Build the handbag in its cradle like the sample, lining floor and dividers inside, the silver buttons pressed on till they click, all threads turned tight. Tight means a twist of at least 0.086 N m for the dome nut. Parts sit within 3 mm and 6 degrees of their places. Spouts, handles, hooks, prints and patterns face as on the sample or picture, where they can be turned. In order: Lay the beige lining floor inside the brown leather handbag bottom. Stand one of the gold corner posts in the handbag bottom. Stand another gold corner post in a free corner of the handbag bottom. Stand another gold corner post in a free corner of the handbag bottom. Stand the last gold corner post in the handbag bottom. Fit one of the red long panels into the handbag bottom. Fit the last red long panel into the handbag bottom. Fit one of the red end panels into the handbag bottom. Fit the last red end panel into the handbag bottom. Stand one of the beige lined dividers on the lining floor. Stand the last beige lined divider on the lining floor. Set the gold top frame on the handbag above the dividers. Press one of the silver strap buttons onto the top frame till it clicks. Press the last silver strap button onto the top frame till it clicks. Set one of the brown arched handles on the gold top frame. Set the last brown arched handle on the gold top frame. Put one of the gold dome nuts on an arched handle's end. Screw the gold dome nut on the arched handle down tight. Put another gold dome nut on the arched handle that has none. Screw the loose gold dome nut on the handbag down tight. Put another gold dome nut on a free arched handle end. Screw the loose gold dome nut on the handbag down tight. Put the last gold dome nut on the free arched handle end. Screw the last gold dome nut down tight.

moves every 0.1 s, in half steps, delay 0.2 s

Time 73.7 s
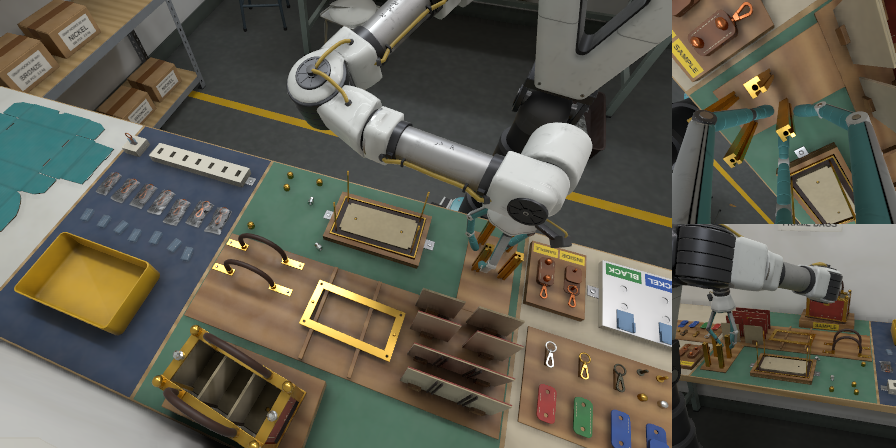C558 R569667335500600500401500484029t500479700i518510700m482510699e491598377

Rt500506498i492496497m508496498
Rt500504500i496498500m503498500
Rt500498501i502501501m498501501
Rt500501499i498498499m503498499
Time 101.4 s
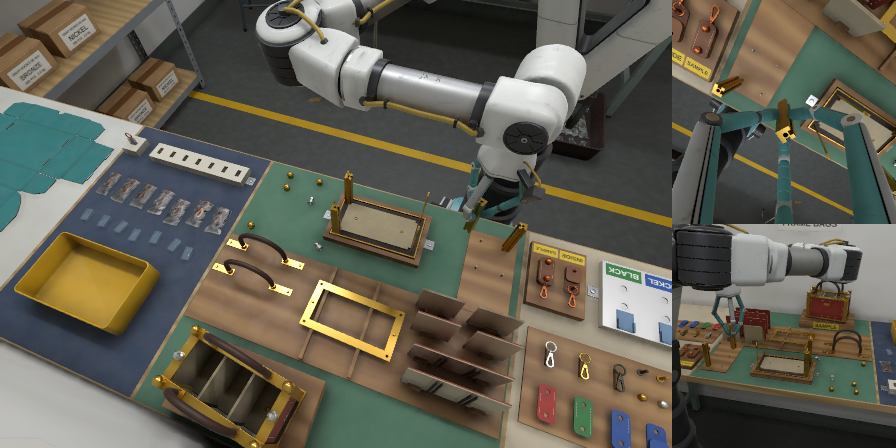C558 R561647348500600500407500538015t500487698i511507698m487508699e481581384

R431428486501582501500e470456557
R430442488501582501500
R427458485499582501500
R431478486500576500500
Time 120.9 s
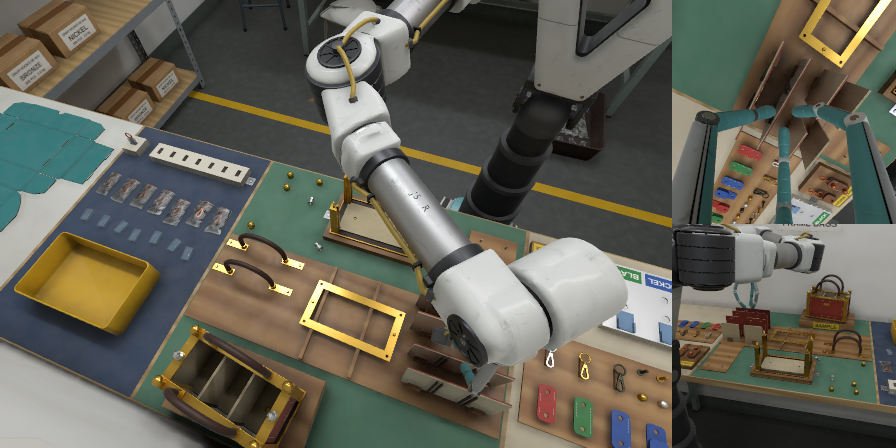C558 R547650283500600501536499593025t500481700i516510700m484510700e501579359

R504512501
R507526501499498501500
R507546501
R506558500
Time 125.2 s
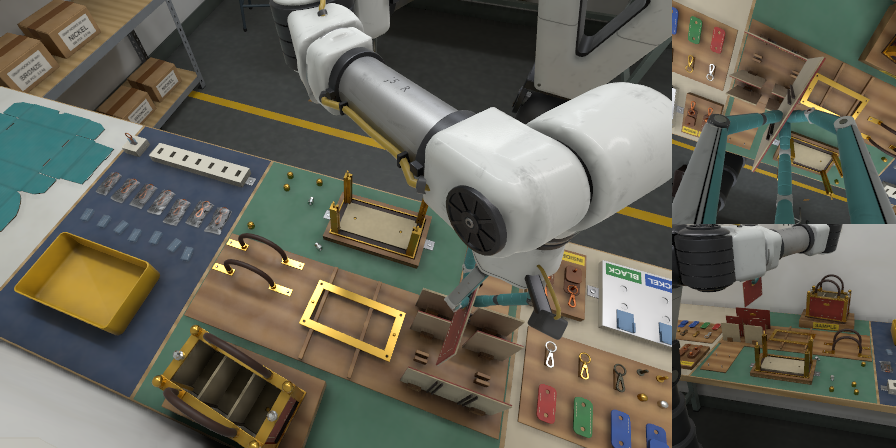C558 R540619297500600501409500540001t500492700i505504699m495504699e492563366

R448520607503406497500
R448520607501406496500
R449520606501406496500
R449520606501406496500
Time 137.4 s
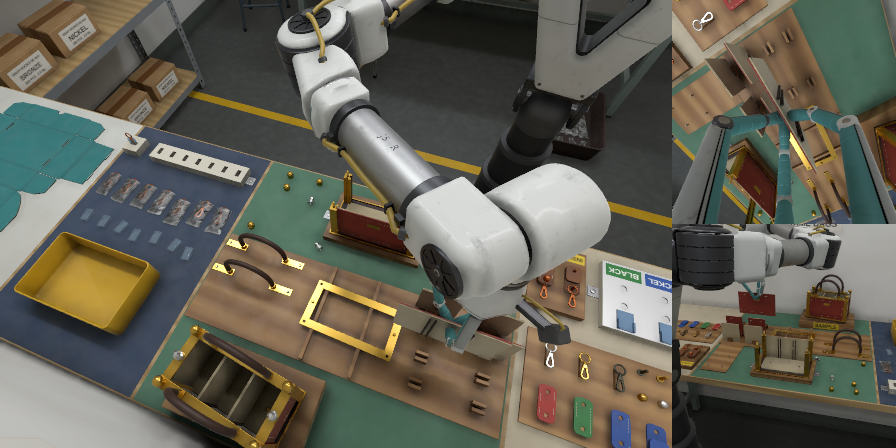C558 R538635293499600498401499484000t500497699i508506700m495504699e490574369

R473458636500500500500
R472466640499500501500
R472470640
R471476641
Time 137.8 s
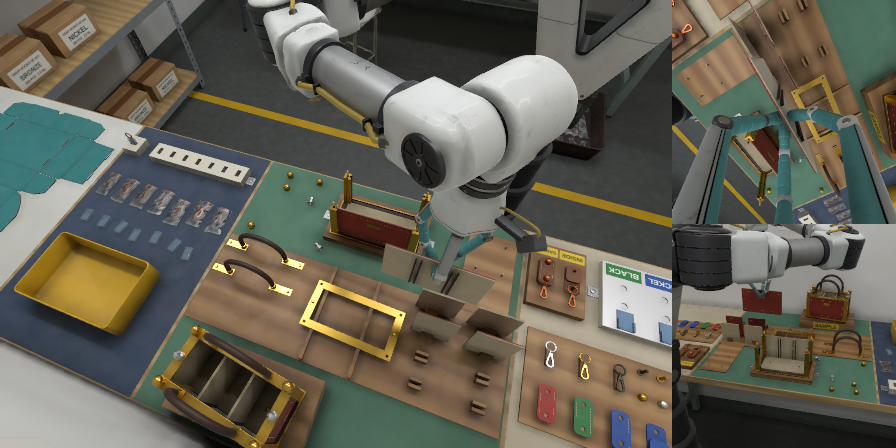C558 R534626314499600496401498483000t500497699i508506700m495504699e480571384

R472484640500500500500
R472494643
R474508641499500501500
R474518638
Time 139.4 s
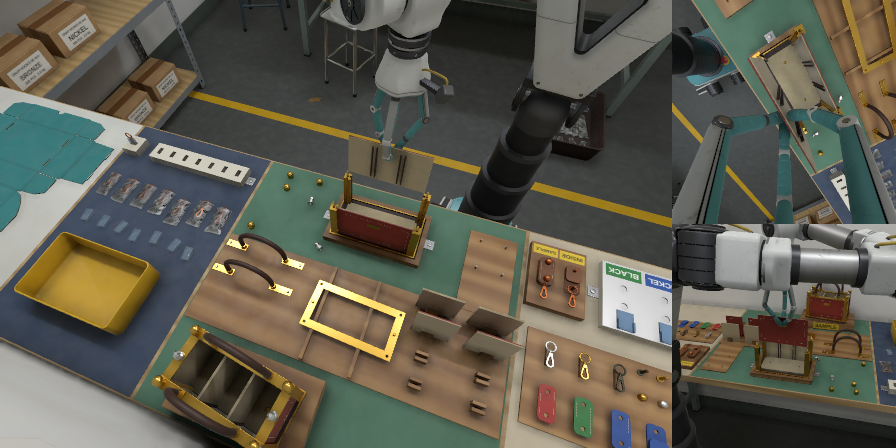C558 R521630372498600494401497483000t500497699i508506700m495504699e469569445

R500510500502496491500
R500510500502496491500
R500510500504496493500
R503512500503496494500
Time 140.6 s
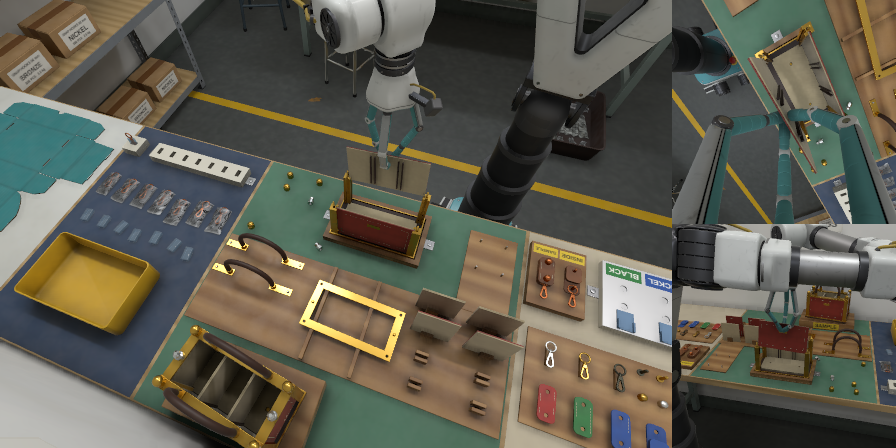C558 R520635371505600496402504479000t500497699i508506700m495504699e470570448

R510510498502500507500
R510510498503500508500
R511508497503500508500
R510506498
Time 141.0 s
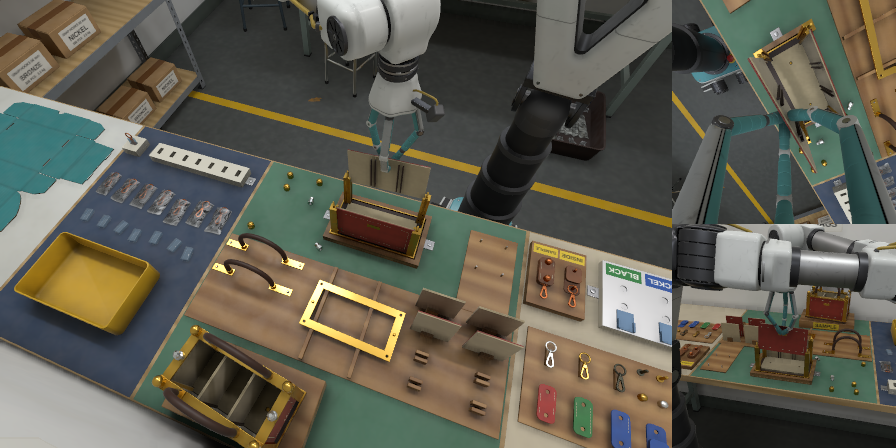C558 R521638371502600497402501479000t500497699i508506700m495504699e469571446

R508504500502500504500
R506500500
hold
hold
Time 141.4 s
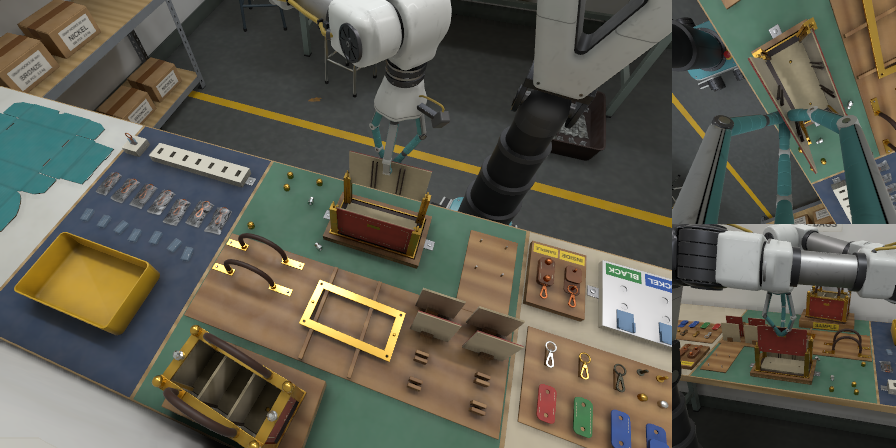C558 R522639371499600498402499479000t500497699i508506700m495504699e469573442

R503516500
R504536501
R503564503
R503582503
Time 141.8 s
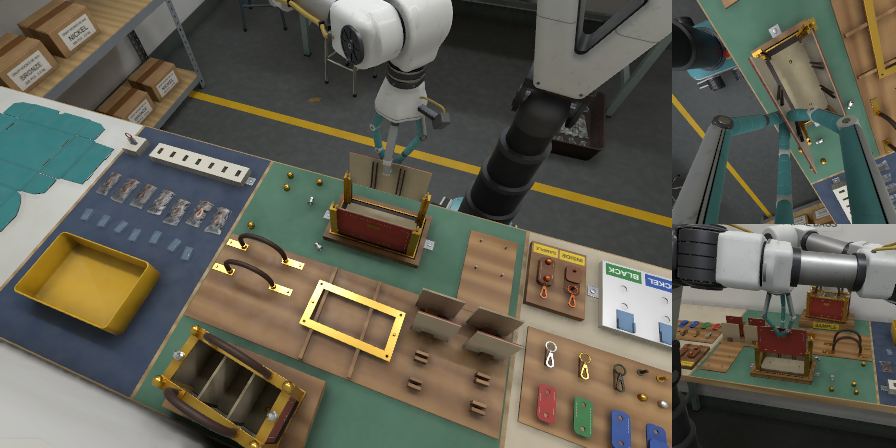C558 R522640371499600499402498479000t500497699i508506700m495504699e469573441

R503584503e503514514
R503574503e502512515
R504554501
R504538501
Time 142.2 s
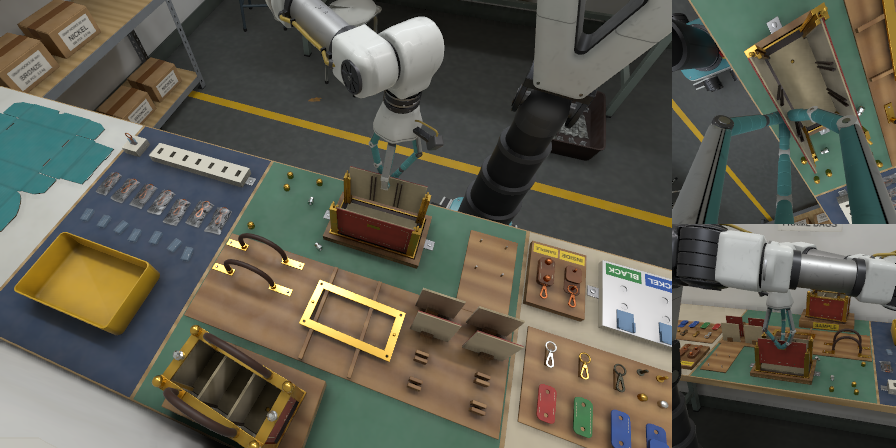C558 R522653371499600499402499479000t500497699i508506700m495504699e469576442

R504522501
Rt500508497i488492496m510494496
Rt500503499i496497499m503498499
Rt500499500i501500500m499500500
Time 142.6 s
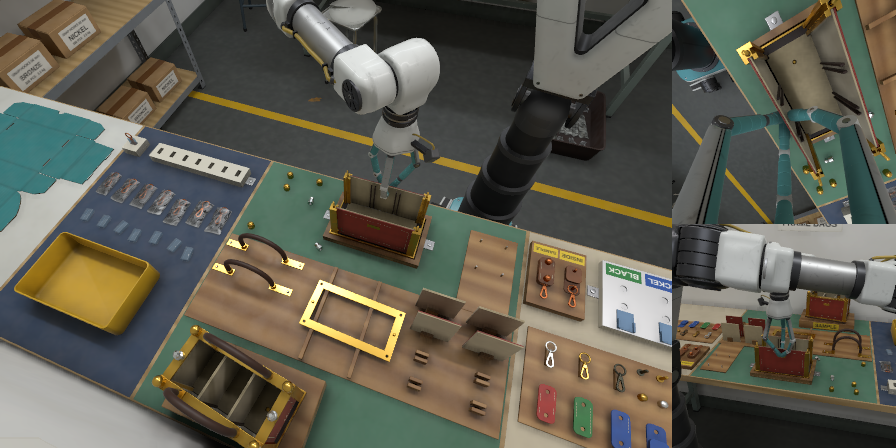C558 R522659371499600499402498479000t500497699i508506700m495504699e469578442

Rt500499500i501501500m499501500
Rt500498500i501501500m499501500
Rt500498500i501501500m498501500
Rt500493500i504502499m495503500
Rt500489500i507503499m492504500
Ri505502499m494503500
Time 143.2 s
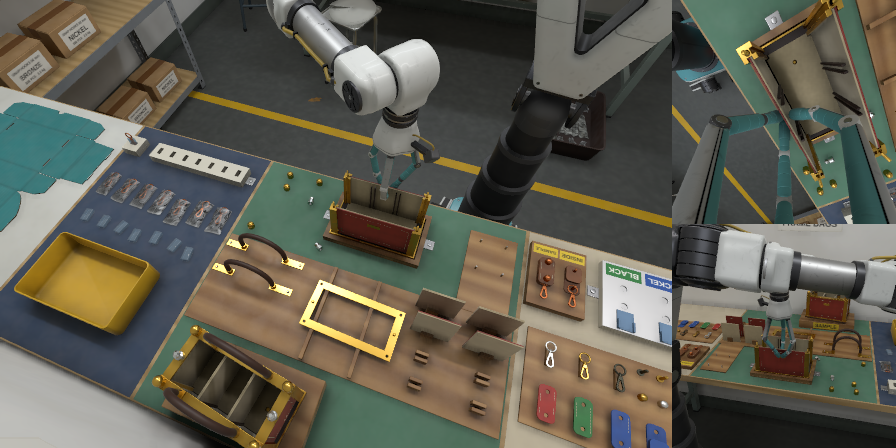C558 R522660371499600499402498479006t500493700i511508700m493505699e470578442

Ri501500500
Ri499498500
hold
hold
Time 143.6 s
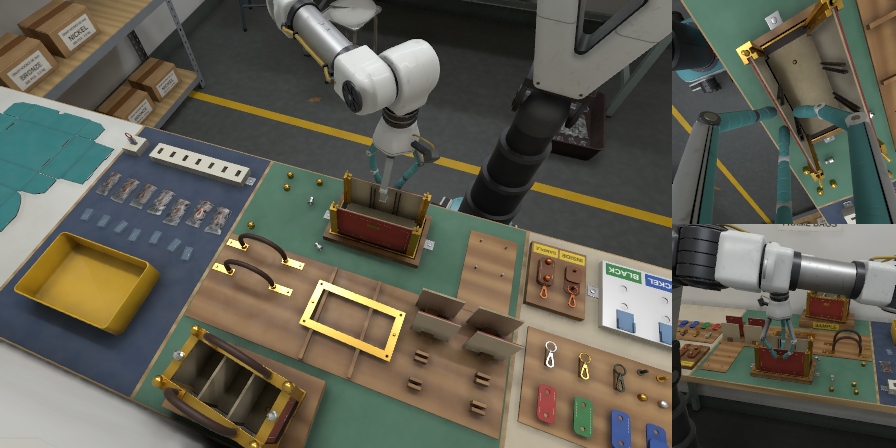C558 R522660371499600499402498479022t500483700i516509699m486509699e470578442

R503480500
R503460500500504500500
R504436496500522500500
R507424490499544499500
R509424476500564500500
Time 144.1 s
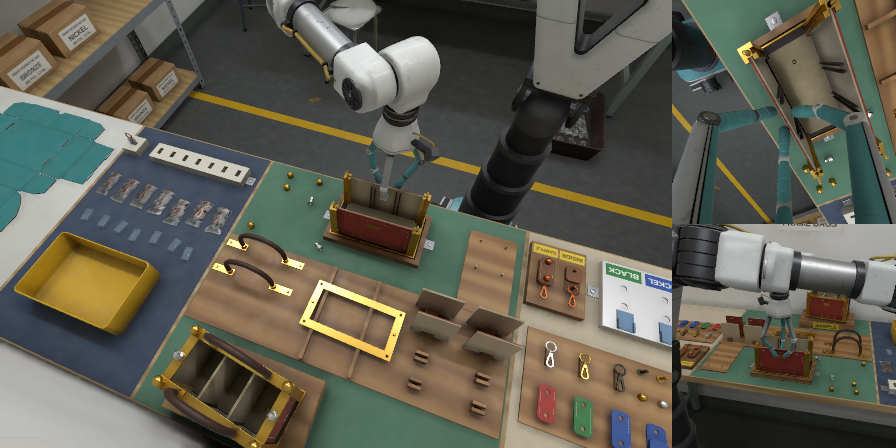C558 R522656371499600499402498480022t500483700i515509699m486509699e469577442

R514432461499574499500t500499500i501501500m498501500
R517448443501580499500
R522464428501582499500t500499500
R526480410501584499500e503512399
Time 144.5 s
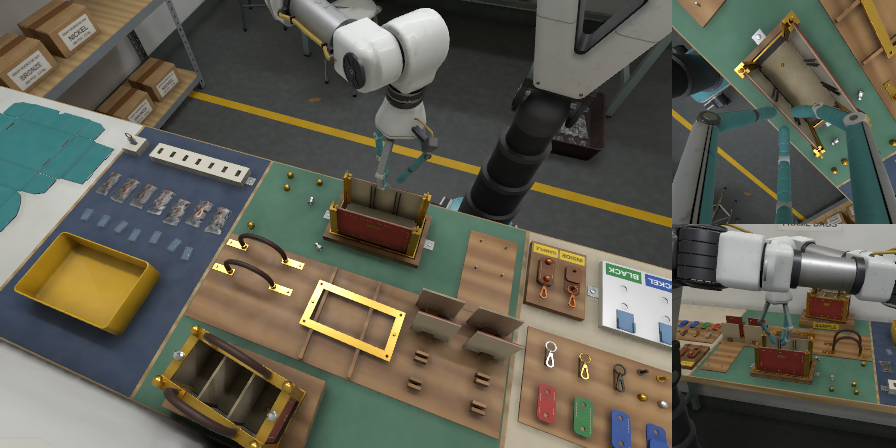C558 R523645367499600498401499513024t500482700i516509699m484509699e469576435

R530496400500584500500
R532506391500584500500
R533512387500584500500
R533514387499584499500
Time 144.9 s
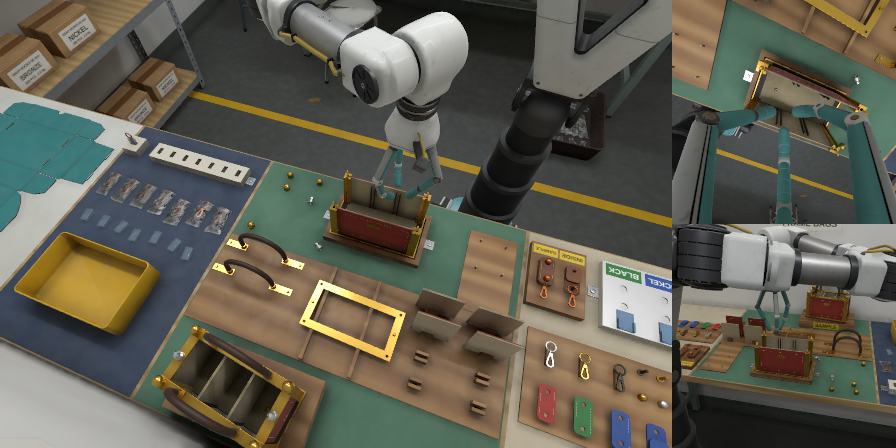C558 R526642355499600500414500551025t500481700i516509699m484510699e469578422

R533514384497584500500
R532514385497584500500
R532514385499584501500
R532514385500584500500
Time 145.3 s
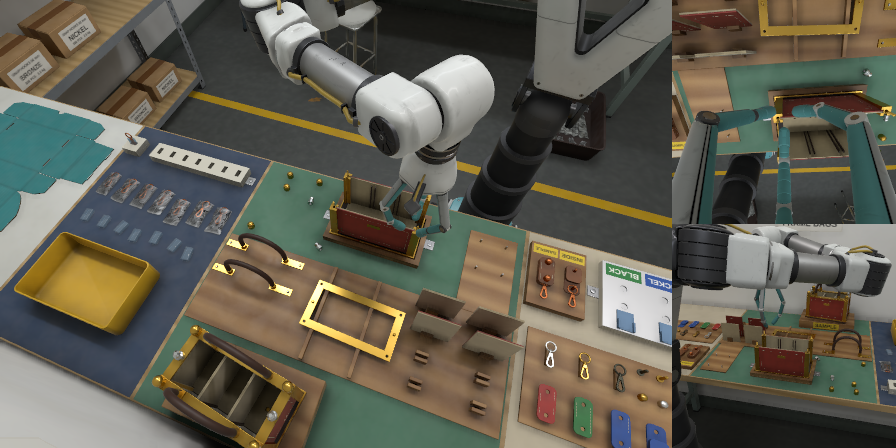C558 R530644337500600500446500584025t500481700i516509699m484510699e473582403

R533514387500582500500
R533514390499580499500
R531514395499576501500
R527512411499566501500
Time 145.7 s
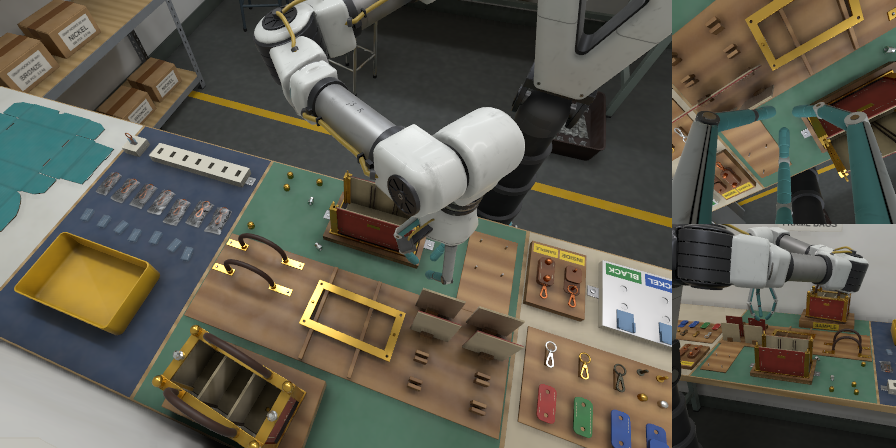C558 R535647319500600501489499599025t500481700i516509699m484510699e481585387

R522508428499554501500
R515504454497534500500
hold
hold
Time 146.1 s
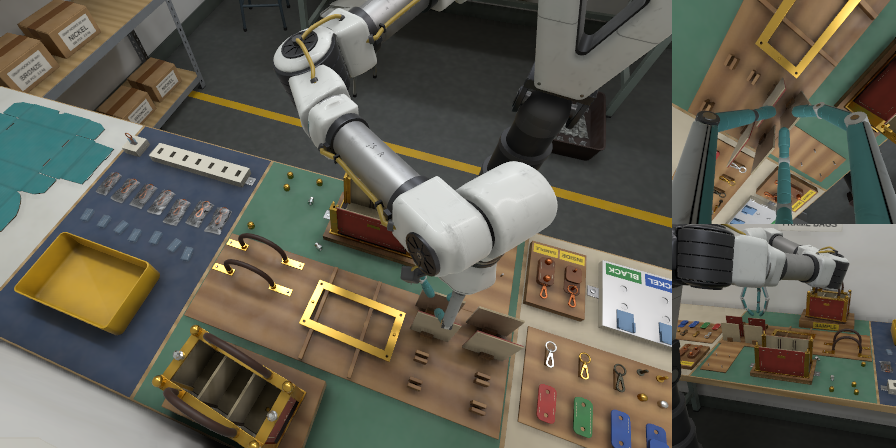C558 R539649303500600501528499596025t500481700i516509699m484510699e489587375

hold
hold
R501510501
R501526501
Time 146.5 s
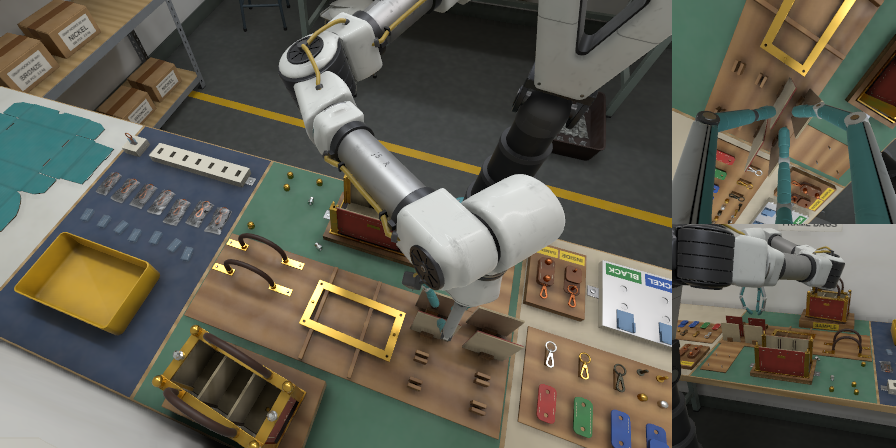C558 R540650300500600500535500594025t500481700i516509699m484510699e490588373

R503546503
R504558501
R504556501
R501548501
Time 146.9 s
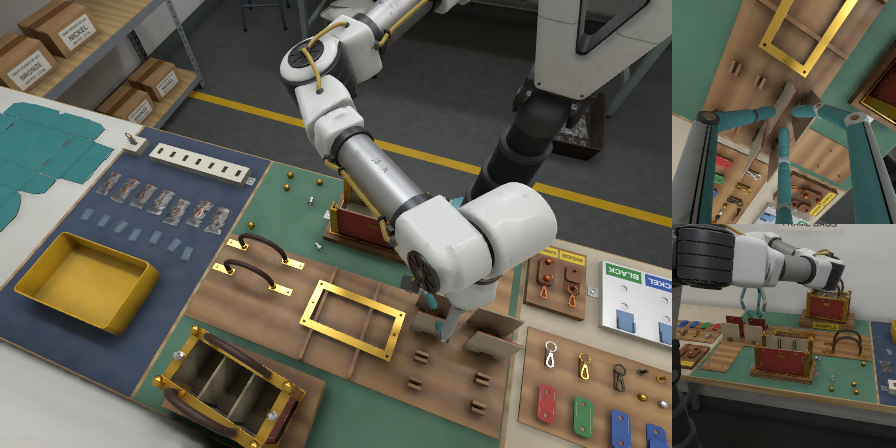C558 R540654300500600500535500594025t500481700i516509699m484510699e490589374

R501530501
hold
hold
Rt500503500i498499500m502499500
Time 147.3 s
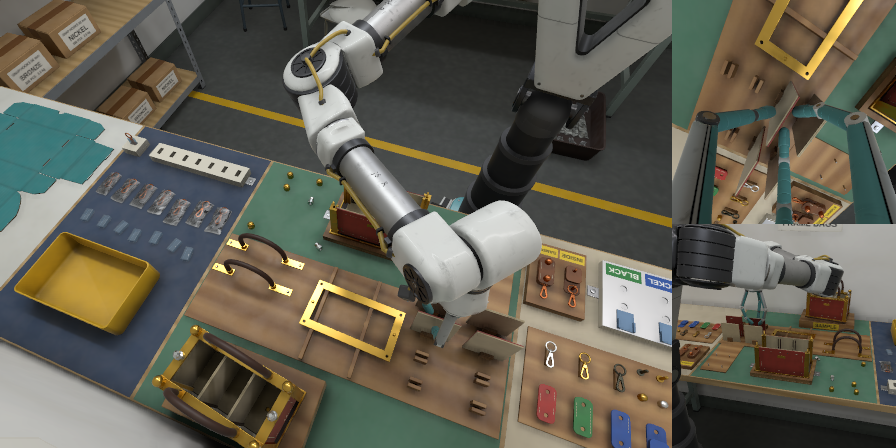C558 R540662300500600500535500594025t500481700i516509699m484510699e491593375

Rt500506500i496498500m504498500
Ri496498500m504498500
Rt500506500i496498500m504498500
Rt500506500i496498500m504498500
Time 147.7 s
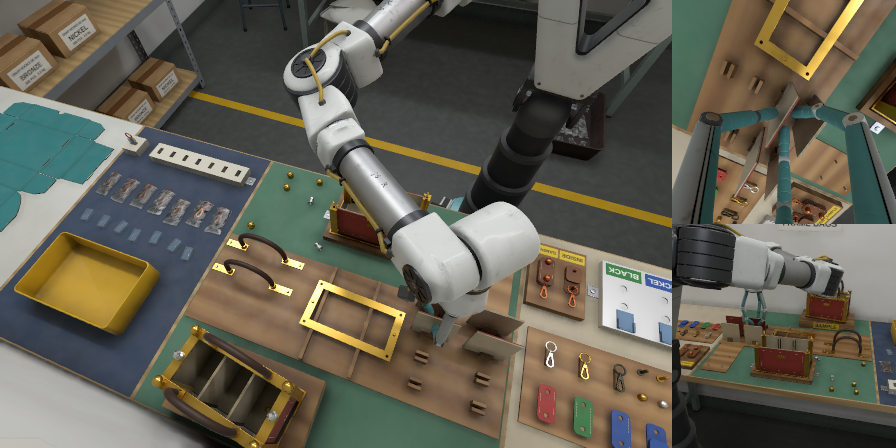C558 R540662300500600500535500594018t500486700i514508699m486508699e491593375

Rt500506500i496498500m504497500
Rt500506500i496497500m504497500
Rt500500499i500499500m504497500
Rm505496500
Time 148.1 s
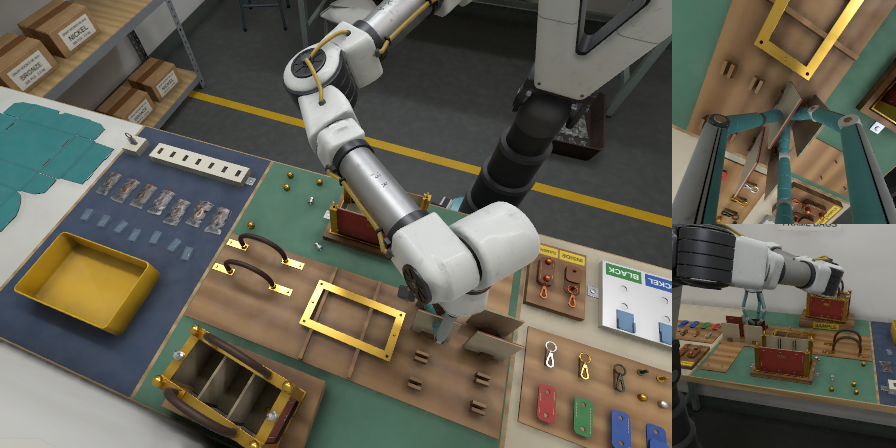C558 R540662300500600500535500594008t500492701i510506700m490506700e491593375

Rm505496499
Rm506496500
Rt500505498i495497498m505496497
Rt500509497i489494496m510493495
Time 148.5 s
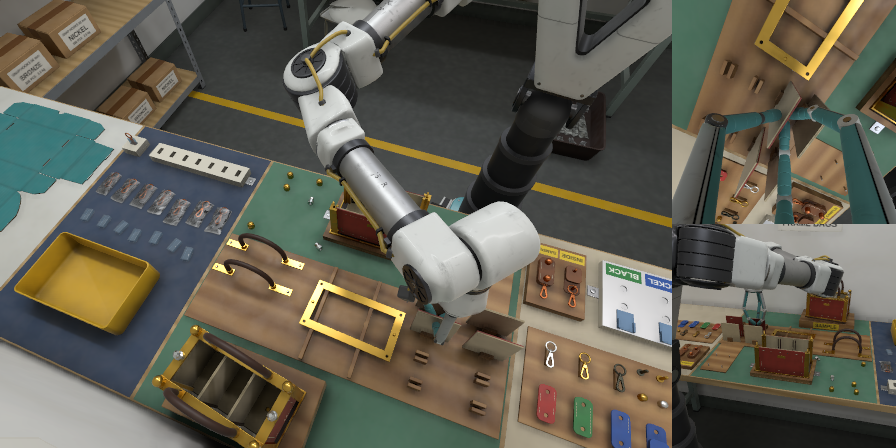C558 R540662300500600500535500594007t500490700i510506700m494504701e491593375

Rt500512495i486492494m513491492
Rt500512496i489493496
Ri491493496m512491494
hold
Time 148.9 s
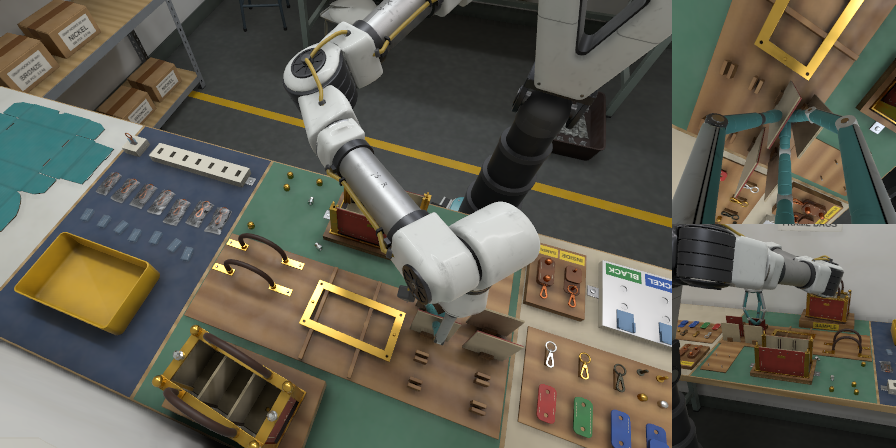C558 R540662300500600500535500594001t500492699i506504698m496504699e491593375

hold
R503478500
R503456500500498500500
R500428503500488500500
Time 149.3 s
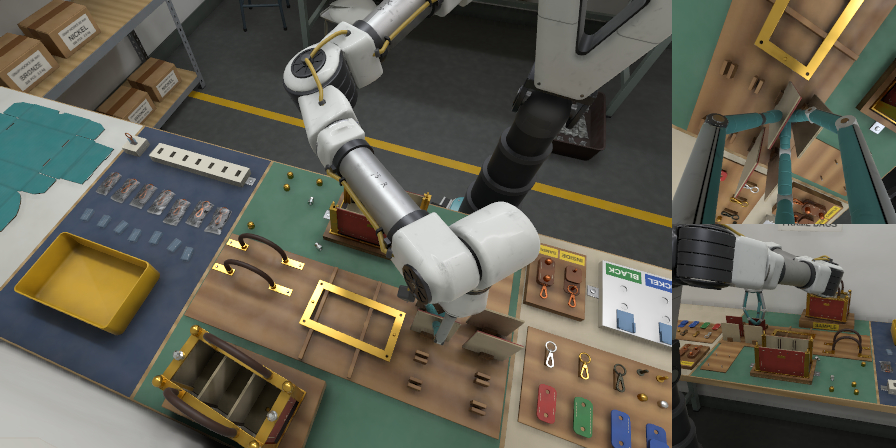C558 R540662300500600500535500594001t500492699i506504698m496504699e491593375

R498412509500476500500m511490494
R491404519500464500500
R484404532500456500500
R474412544500452500500
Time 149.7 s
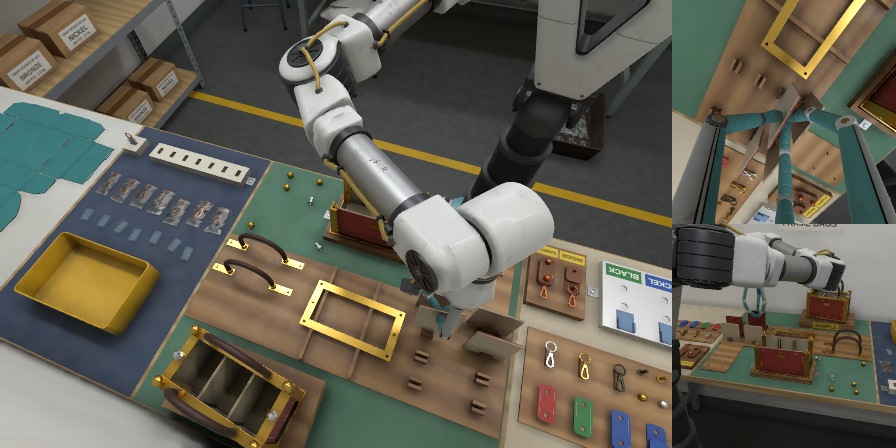C558 R539652301500600500528500596001t500492699i506504698m496504699e490589374

R466420558500448500500
R456432571501448499500i491492496m510489495
R448438583501448499500
R445444590500448497500
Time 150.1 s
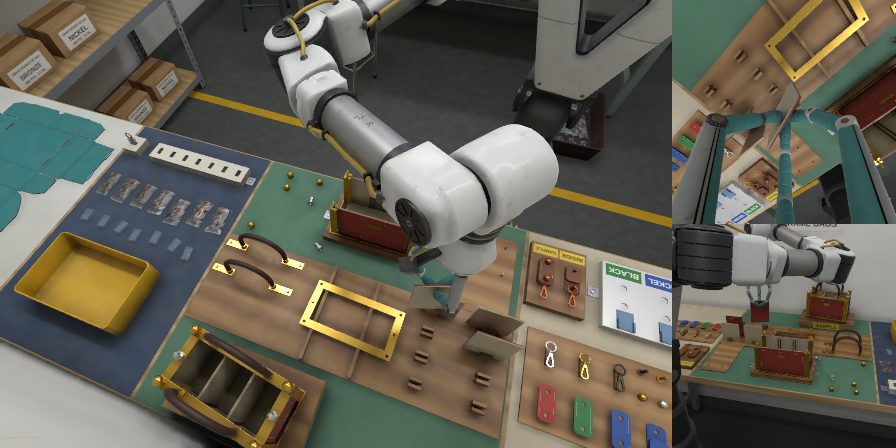C558 R535638308501600499501501600001t500492699i506504698m496504699e485582378

R442448593499448499500
R442448596499448499500
R440450595500448500500
R442450596500448500500
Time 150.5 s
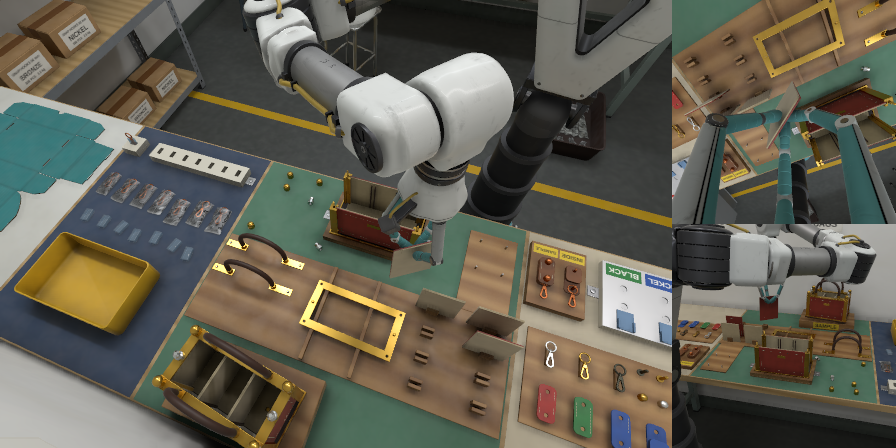C558 R526630322502600499473502596001t500491699i506504698m496504699e477578392

R442452593500448500500
R443458595500448500500
R443466595500448500500
R443480592499448499500
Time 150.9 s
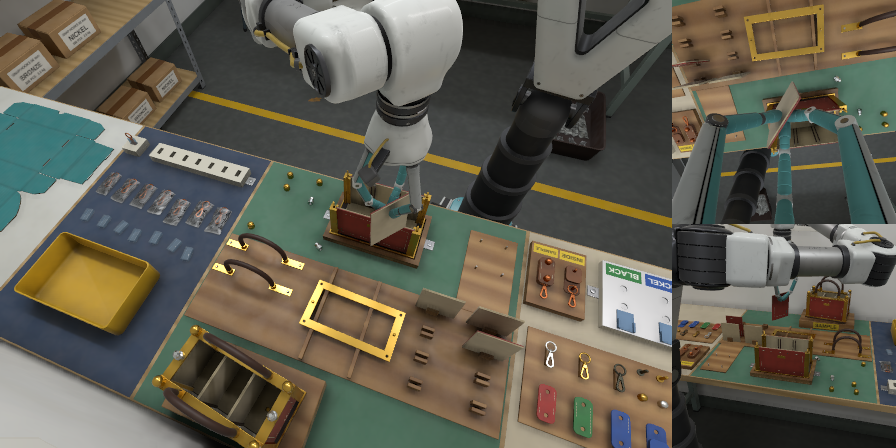C558 R516622337502600499447502585001t500491699i506504698m496504699e471574408

R445496590499448499500
R446512589499448499500
R447528587500448500500
R450540581500450500500i492493496
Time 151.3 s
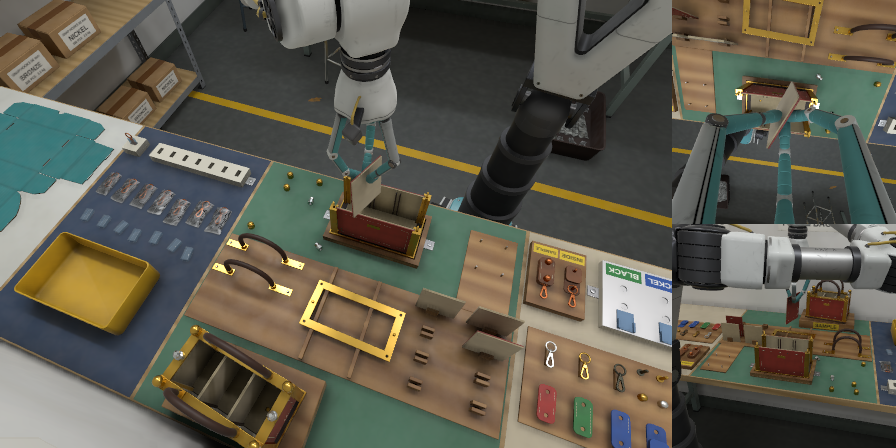C558 R506619351503600498425504566001t500491699i506504698m496504699e468571427

R456546571500454500500
R466542558500464500500
R475532542499474501500
R486518525499484501500t499512496i493493497m509489495
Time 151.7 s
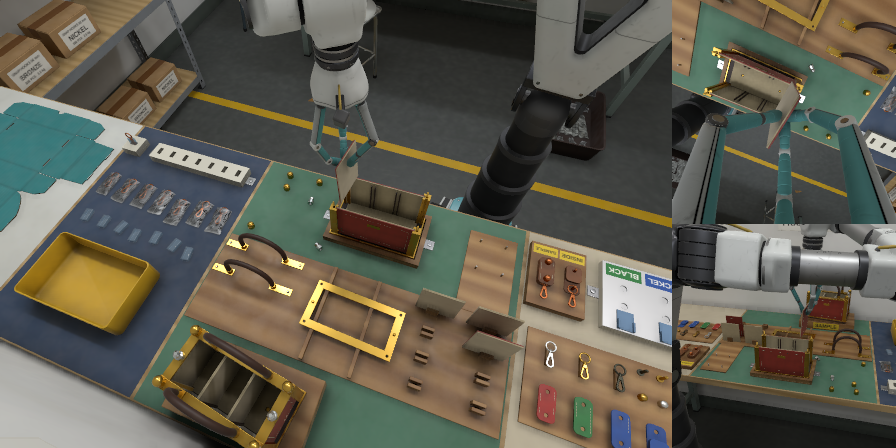C558 R497627365504600499409504541001t500491699i506504698m496504699e470570449

R495508512
hold
hold
hold
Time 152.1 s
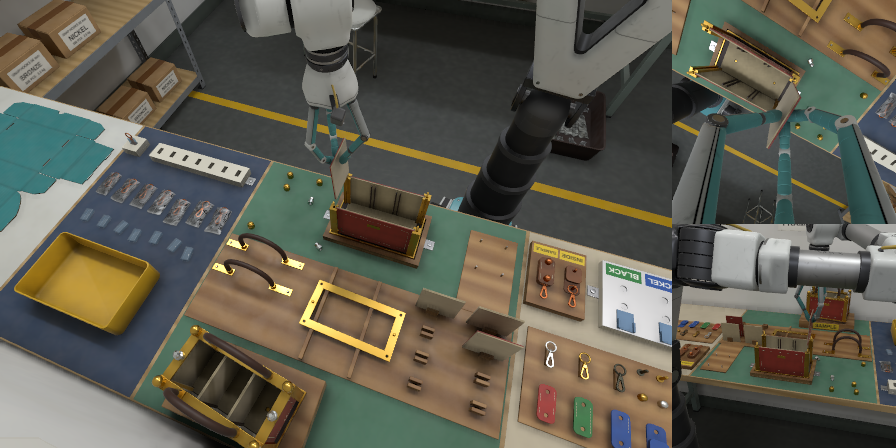C558 R495629368504600499406504535001t500491699i506504699m496503699e471569454

R504498501
R504502498503500500500
R504506496507500501500
R504510493511500502500
R504510490513502504500
R502510491513502504500
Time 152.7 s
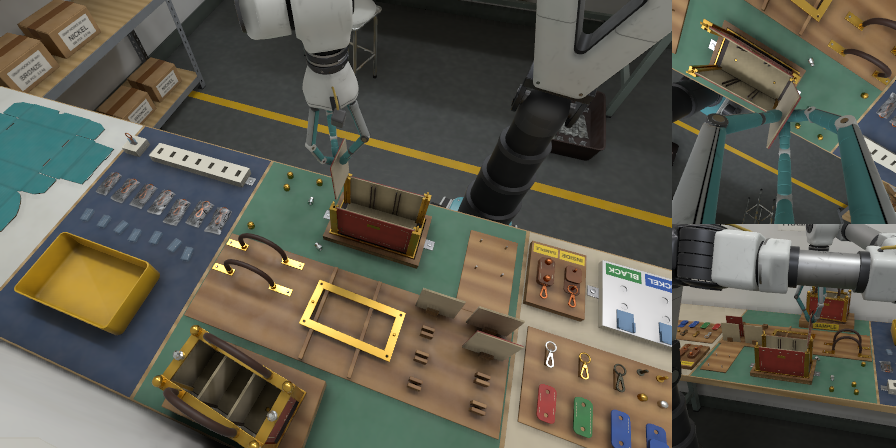C558 R495630368504600500406504535001t500491699i506504699m496503699e471570453

R504510493510502504500
R503512494509500502500
R504512496506500503500
R503512497
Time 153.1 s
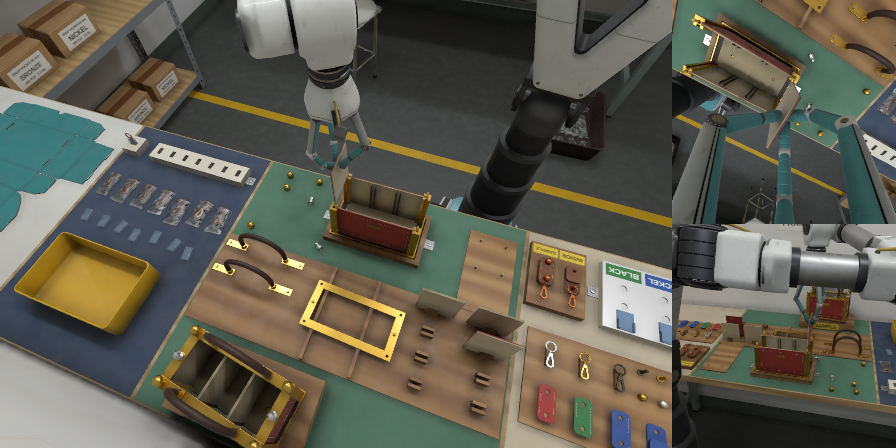C558 R495632367502600507406500535001t500491699i506504699m496503699e469572446

R503510497
R501510499
R501510499499500501500
R504510501496500502500
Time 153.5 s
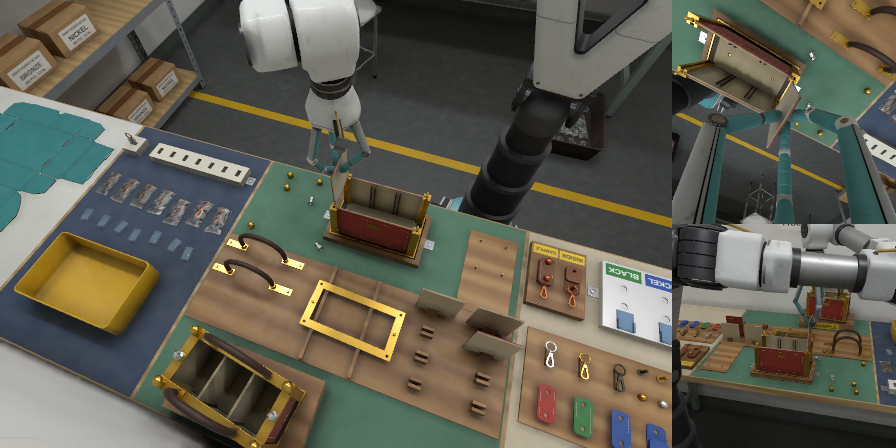C558 R495635366501600509406498535001t500491699i506504699m496503699e469573444

R506508505494500503500
R507508510492500503500
R506508511489500503500
R508508512489500503500
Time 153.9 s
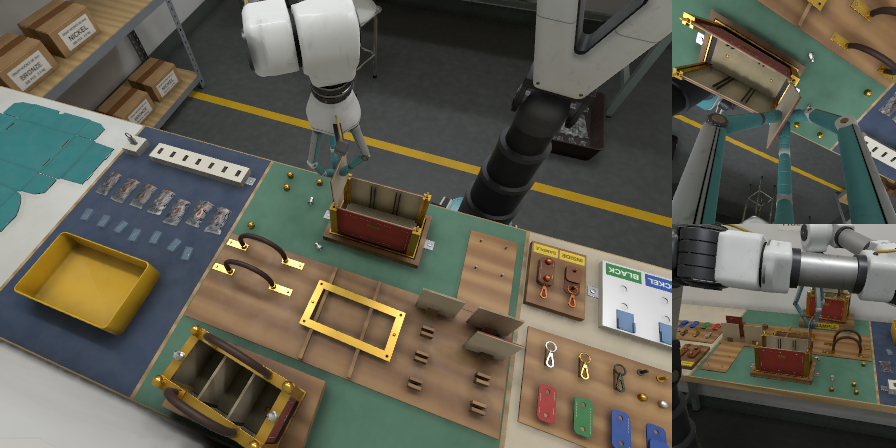C558 R495637367500600508406498535001t500491699i506504699m496503699e469573446

R508506512489500503500
hold
R504500504496500502500
hold
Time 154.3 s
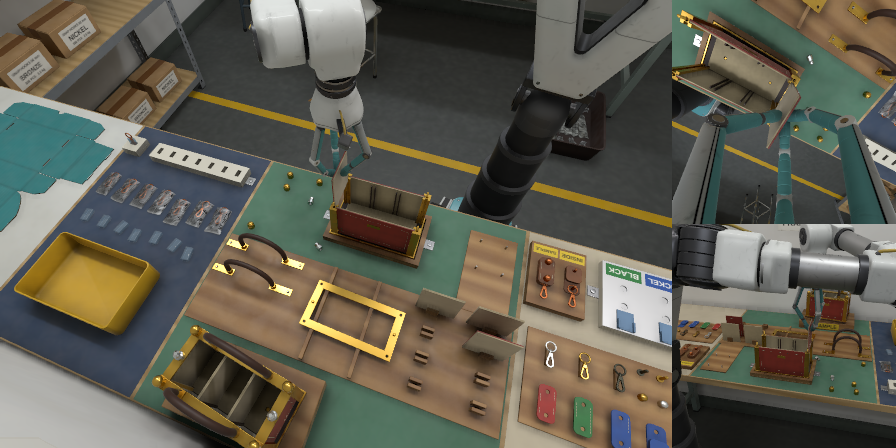C558 R496638368498600502407498535001t500491699i506504699m496503699e470572451

R503498500t499512495i494492496
hold
hold
R503516503
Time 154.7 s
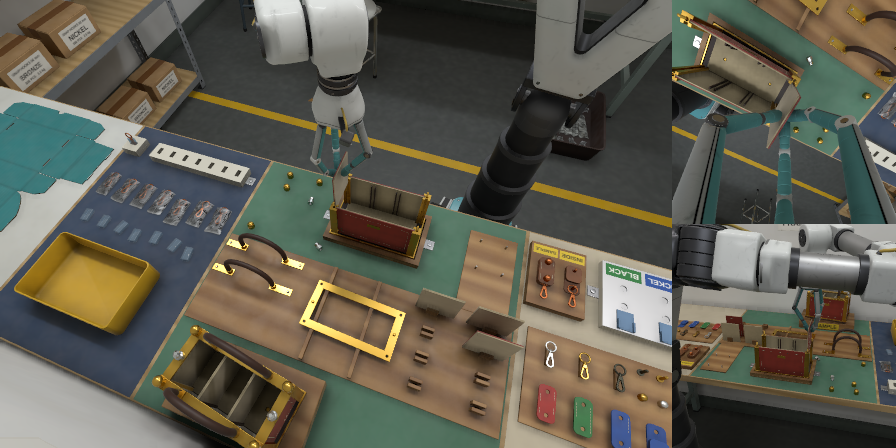C558 R496638368498600501407498535001t500491699i506504699m496503699e470572452

R501538501
R501566501
R501584501
R503586500
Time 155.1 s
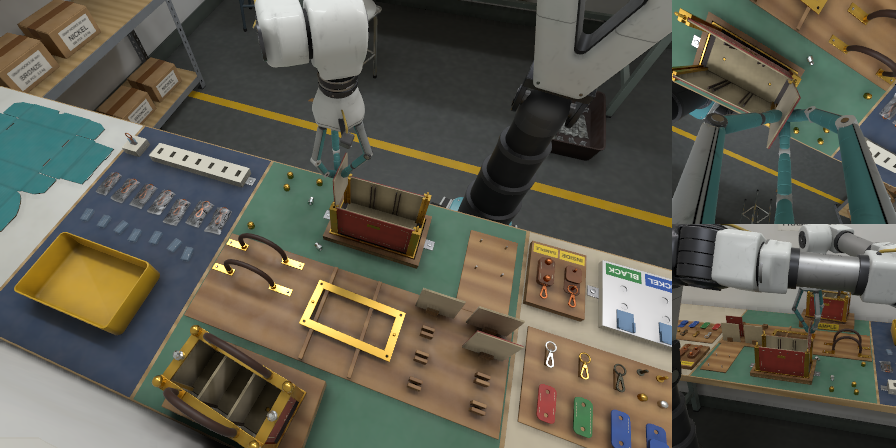C558 R496642368498600501407498535001t500491699i506503698m496503699e471573452

R504578501
R503560500e501506501
R503540500
R503522500
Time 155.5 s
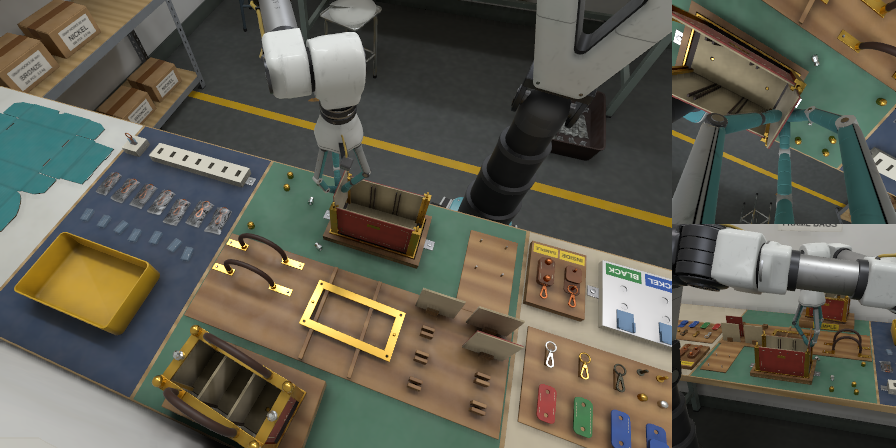C558 R496654368498600501407498535001t500491699i506503698m496503699e471575452

Rt499509497i495494498m507492497
Rt500503499i498498499m502497499
Rt500499500i501500500m499500500
Rt500499500i501501500m499501500
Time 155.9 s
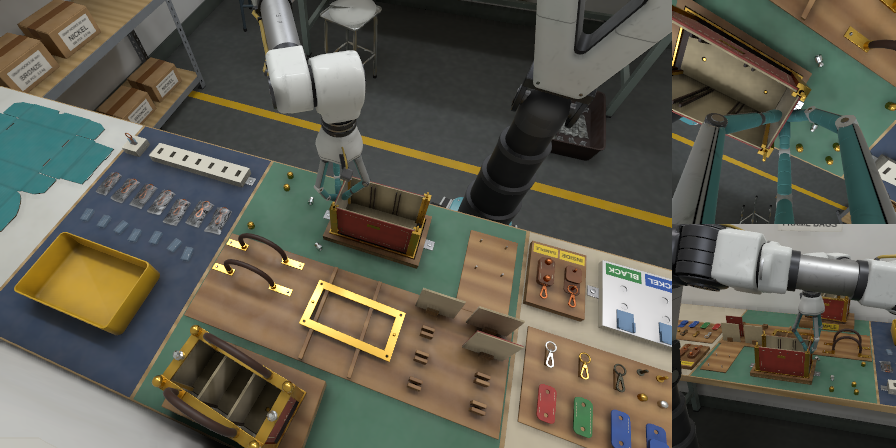C558 R496660368498600501407498535002t500491699i506504698m496504699e471576452

Rt500499500i502501500m498501500
Rt500498500i502501500m498501500
Rt500496500i504502500m496502500
Ri503501500m496502500
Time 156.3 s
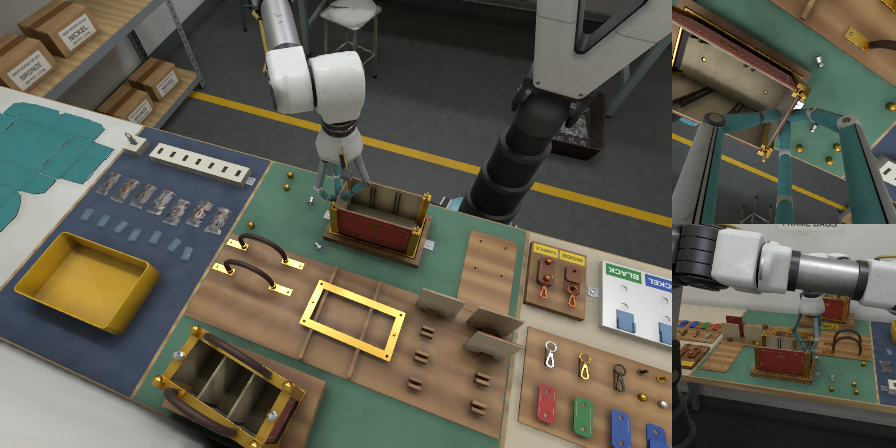C558 R496660368498600501407498535006t500489699i508505699m494505700e471576452

Rt500499500i503501500m495502500
Ri502501501m496501500
Rt500500501
Rt500499500
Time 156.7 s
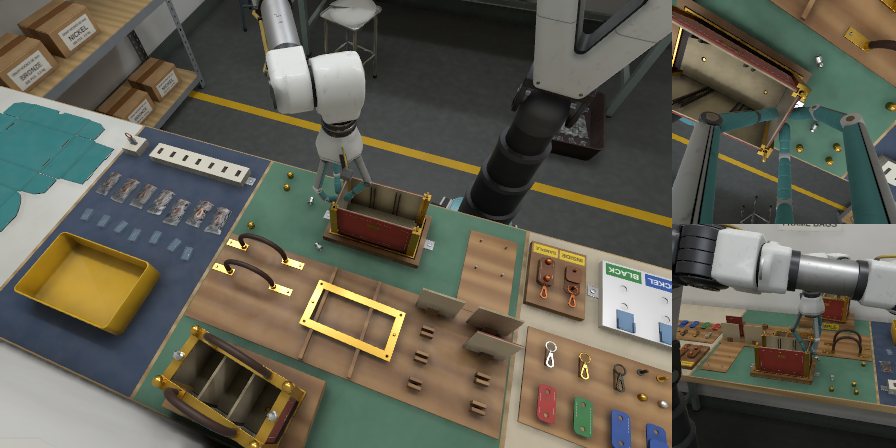C558 R496660368498600501407498535015t500485699i512506699m489507700e471576452

Rm499500500
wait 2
R503480503
R504458501
R510424493500494500500
R522404479500488500500
